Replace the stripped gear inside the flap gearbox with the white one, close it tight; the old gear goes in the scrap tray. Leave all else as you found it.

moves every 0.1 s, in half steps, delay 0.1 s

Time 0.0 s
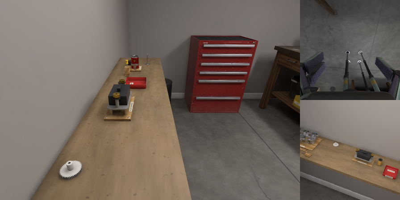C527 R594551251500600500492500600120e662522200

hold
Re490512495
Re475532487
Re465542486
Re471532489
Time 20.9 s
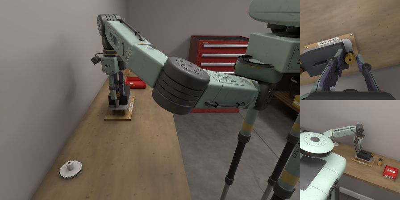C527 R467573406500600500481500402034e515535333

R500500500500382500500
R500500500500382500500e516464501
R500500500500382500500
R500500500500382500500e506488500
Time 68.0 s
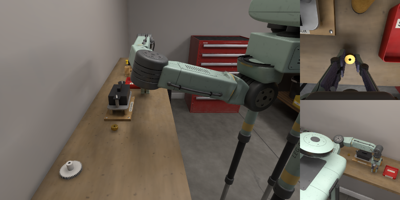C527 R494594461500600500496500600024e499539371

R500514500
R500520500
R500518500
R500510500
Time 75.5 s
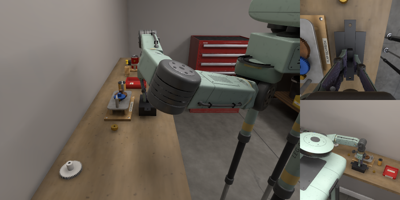C527 R497587425500600500600500499013e512538337

R500502500500500500515
hold
hold
hold
hold
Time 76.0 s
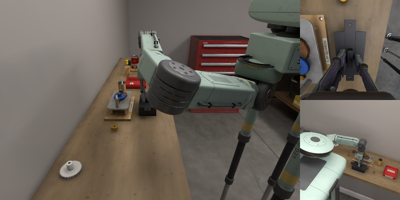C527 R497587425500600500600500499026e512538337

hold
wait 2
R500474500
R496450500
R476444497
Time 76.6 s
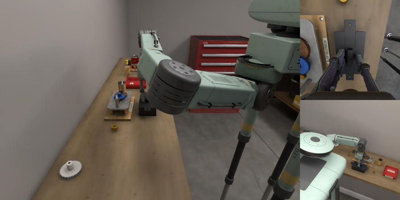C527 R497585425500600500600500499028e512537337

R450450495e501478512
R426462494e497482516
R413474493e489494523
R407480493e485502525
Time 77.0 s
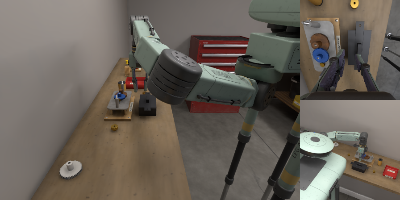C527 R487574424500600500600500499029e512533339

R407484493e485500527
R430504494e487506521
R456524496e491512511
R480522499
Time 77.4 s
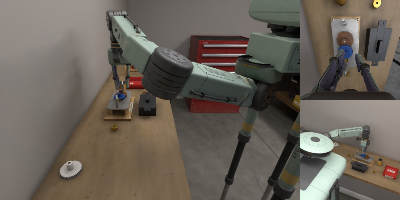C527 R469571422501600500600499499029e509533345

hold
hold
hold
R500512498
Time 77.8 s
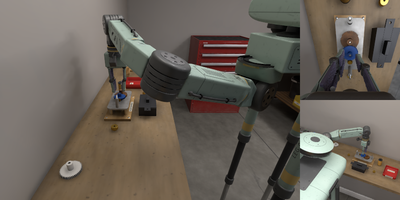C527 R467574422500600500600500499029e508535345

R500524498
R500528498
R502524498
R502516498
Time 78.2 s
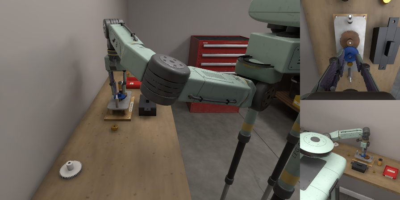C527 R467578422500600500600500499029e508537344

hold
R500500502
R500498502500500500480
hold
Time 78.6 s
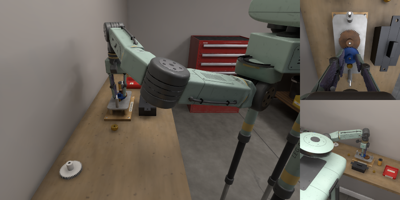C527 R467580422500600500600500499028e508538344

R500500500
hold
hold
hold
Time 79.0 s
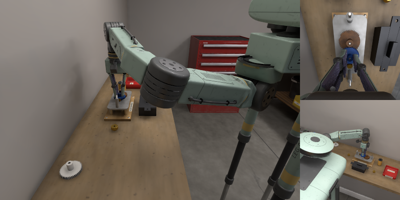C527 R467580422500600500600500500015e508538344

hold
R500500500500500500494
hold
hold
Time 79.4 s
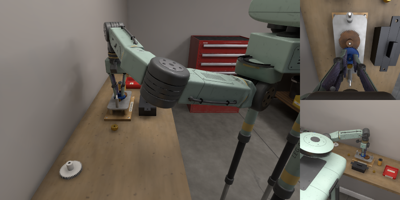C527 R467580422500600500600500500014e508538344

hold
hold
R500484500
R500468500
R500462500e504476506
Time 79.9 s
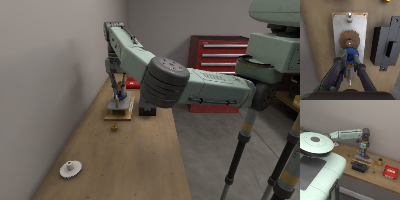C527 R467579422500600500600500500014e508538344

R500462498
R504450494
R511444485
R532456460
